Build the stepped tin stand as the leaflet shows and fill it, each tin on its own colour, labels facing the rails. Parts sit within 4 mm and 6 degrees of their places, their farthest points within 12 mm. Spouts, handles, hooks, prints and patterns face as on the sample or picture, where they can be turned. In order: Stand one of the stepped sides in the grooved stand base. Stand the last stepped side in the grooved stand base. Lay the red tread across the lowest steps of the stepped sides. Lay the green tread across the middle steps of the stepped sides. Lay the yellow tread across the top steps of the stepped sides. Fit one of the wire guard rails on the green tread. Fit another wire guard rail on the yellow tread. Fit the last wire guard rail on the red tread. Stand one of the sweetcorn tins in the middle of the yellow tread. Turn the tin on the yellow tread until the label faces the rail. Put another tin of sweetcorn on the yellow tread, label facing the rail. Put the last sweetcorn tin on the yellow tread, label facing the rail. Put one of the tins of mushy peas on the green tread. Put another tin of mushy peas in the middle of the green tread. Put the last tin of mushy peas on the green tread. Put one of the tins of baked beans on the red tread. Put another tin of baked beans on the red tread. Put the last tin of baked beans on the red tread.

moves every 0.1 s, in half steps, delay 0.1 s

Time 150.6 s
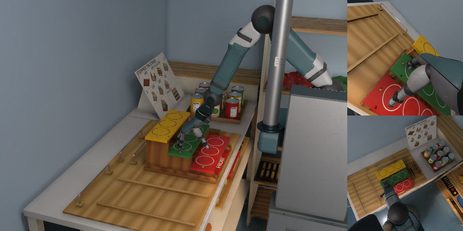C524 R521707630520598493408521533096t515488623i521606624m504602624e578572614

R500488494m501511503
R498460495495500487500m500511501
R493434497
R476420505i499500500m499497499
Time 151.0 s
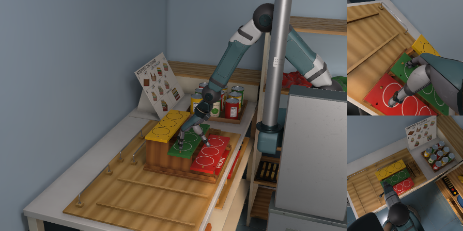C524 R521701630525596491409527532096t515488623i522606624m505613627e583568613

R453422515m499494499
R427442526m499494499
R411464532
R416490530
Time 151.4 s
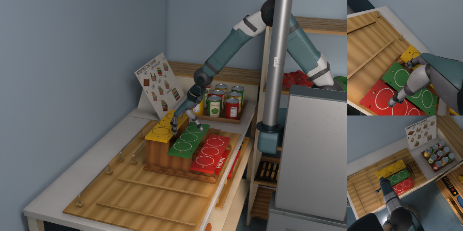C524 R510687634527596490410529532096t515488623i521606624m504607626e582568613

R431512526
R462528514
R488534504
R502532496
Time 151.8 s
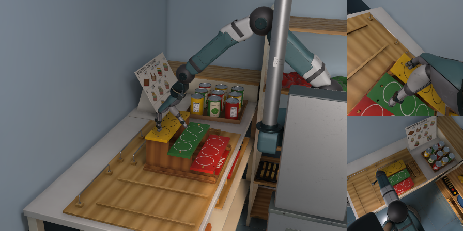C524 R498690639528596490410529532096t515488623i521606624m504607625e575575615

R504526495
R505526493
R505532493
R506534492
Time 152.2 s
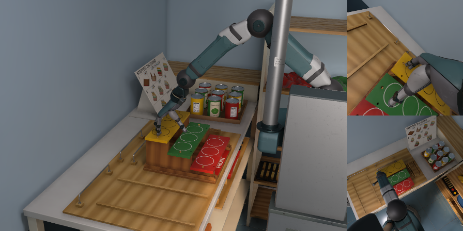C524 R498693638525596491409526532096t515488623i521606624m503605624e574576616

R509538489m501502501
R509538489m501503502
hold
Rm502504503
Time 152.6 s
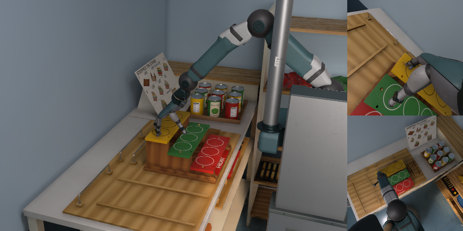C524 R498694638521598492408522533096t515488623i521606624m504604623e574576616

hold
R506530490m501505504
R504514491m501506504
R502496494
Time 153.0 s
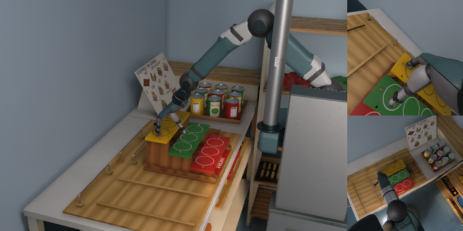C524 R498694639520598493408522533096t515488623i521606624m504604625e575576616

R499480497m501506502
R497470497
R500474496m499500499
Rm499497498
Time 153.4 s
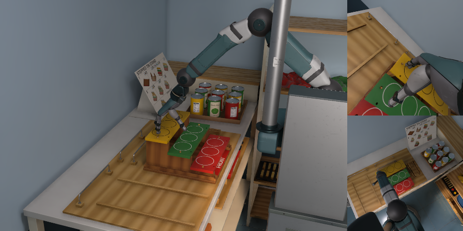C524 R498689638526596491409528532096t515488623i521606624m505610627e576574615

Rm499497498
hold
R500500500
Rm500493500
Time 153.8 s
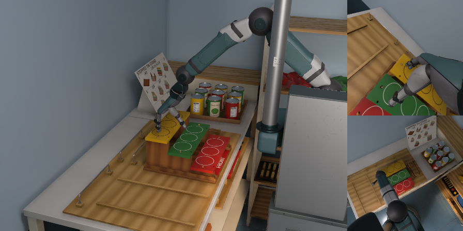C524 R498689638527596490410529532096t515488623i521606624m504607625e576574615

Ri497500500m500470495
Ri496499500m501446475
Ri495499500m502449459
Rm501471458
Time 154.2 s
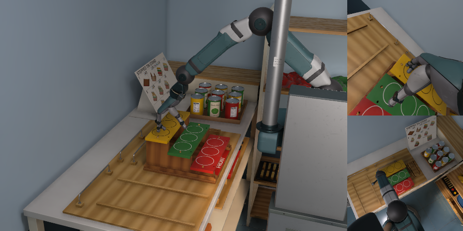C524 R498689638527596490410529532080t515488623i518606624m505561610e576574615

hold
hold
Rm500499496
R496500498t500505501i500495501
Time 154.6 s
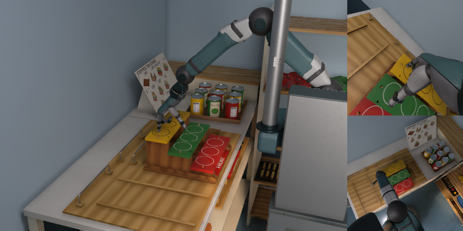C524 R498689638527596490410529532071t515488623i515605624m506544576e576574615

R476508496501498507500t500511501i500489501
R452516491505498515500t500514501i500486501
R427524487506498522500t500512498i500487494
R413528486506496526500t500510492i500487487
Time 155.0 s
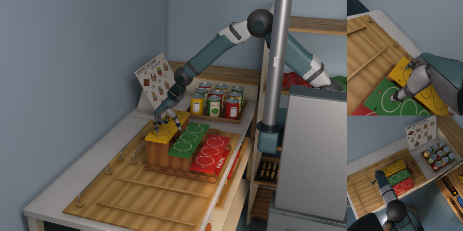C524 R491691637520598492408522532052t515501624i515592625m506543574e572578614

R406530482506496528500t501513483i501489483
R404530482506496528500i501490489
R404532482505496530500t500511490i501490495
R406532482505496530500t500510496i501490499
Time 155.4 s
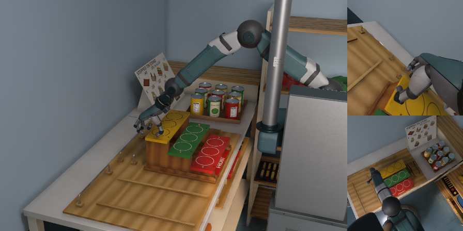C524 R470697634502600497404503529029t517515609i516575608m506543574e563590613

R405532484505496530500t501510499i502489500
R405534484505496530500t501509500i500495500
R405540484505496530500i500496500
R407544483505496530500t501504500i500498500
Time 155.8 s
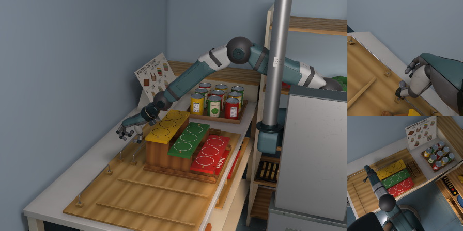C524 R450704631482598500405482526012t517527607i517565608m506543574e555607612

R414554484504496528500t500496499i501497499
R426562486505498526500t500500498i501494498m500500498
R449562492503498519500t500500499i500499500m500501500
R474554496502500512500t500504499i500497499m500501499
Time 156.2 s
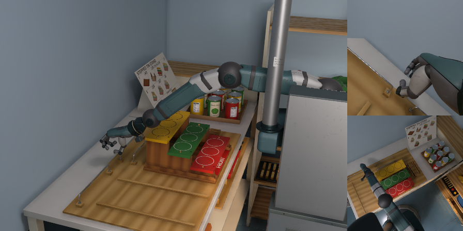C524 R432716629465594502409465523009t517528606i518561607m506543573e550631610

R490532498t500502501i499502501m500500501
Rm500500501
hold
Ri500501500
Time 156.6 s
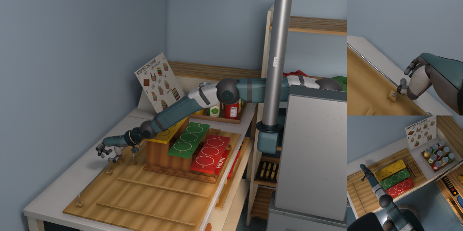C524 R430721628462592503410462523007t517531607i518562608m506543574e550637610

B499500500
R500500500500500500500 B491500500
B476500500
R500500496 B460500499
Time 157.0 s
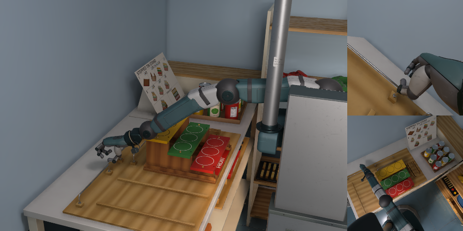C524 R429721625462592502410462523007t517531607i518563608m506544574e549637606

B451500499
B451500499
B459500499
B474500499
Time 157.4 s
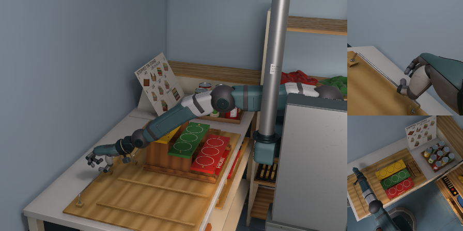C524 R422721606462592503410462523007t517531607i518563608m506544574e542637588

hold
hold
hold
hold
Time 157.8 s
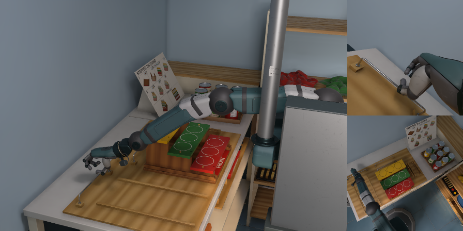C524 R421721605462592503410462523007t517531607i518563608m506544574e542637586

hold
hold
hold
hold
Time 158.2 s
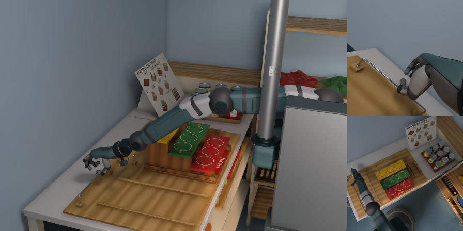C524 R421721605462592503410462523007t517531607i518563608m506544574e542637586

hold
R500522496499500497500
R500542494
R500544494499500497500
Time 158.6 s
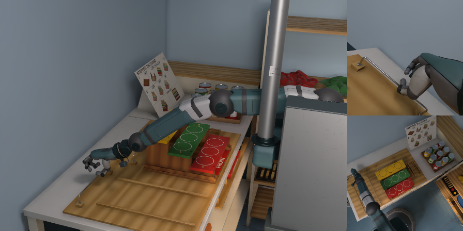C524 R421726604463593502410464523007t517531607i518563608m506544574e542642586

R501530498
R502516501
hold
hold
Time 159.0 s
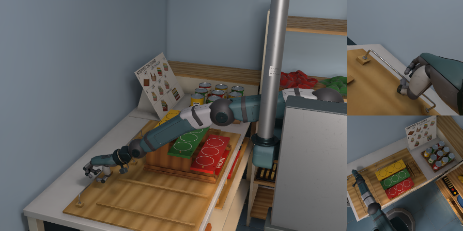C524 R421730604464593502410464523007t517531607i518563608m506544574e543648585

hold
Rt500505500i500495500
hold
Ri500495500
Rt500502500i501495500
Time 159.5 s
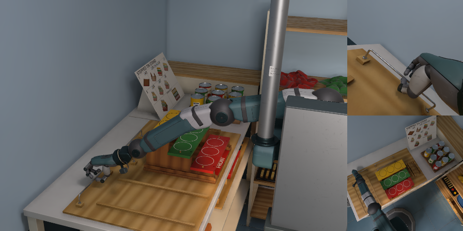C524 R421730604464593502410464523001t517535607i518558608m506544574e543648585

Ri501495500
Rt500497500i501495500
Rt500499499i500499499
Rt501504498i501496498m500500499
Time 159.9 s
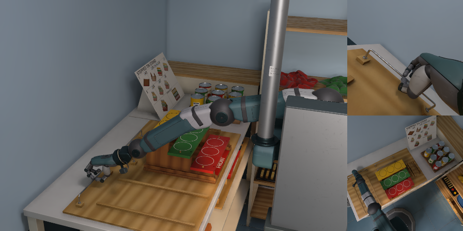C524 R421730604464593502410464523000t517534606i519553608m506544574e543648585

Rt500504500i500498500m500500501
Rt500504501m500500501
R501500498t500502499i500498499m500500499
Rt501505496i501494496m500500497
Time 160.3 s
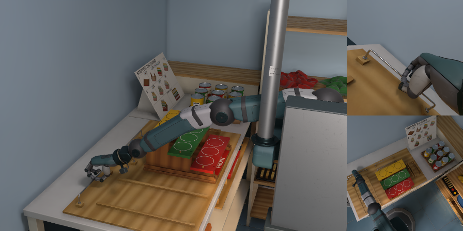C524 R421730603464593502410464523000t517537607i519553608m506543574e543647585

Rt501509493i502490493
Ri502491494m500500497
Rt501511494i502490494m500500497
R507490499m500500497
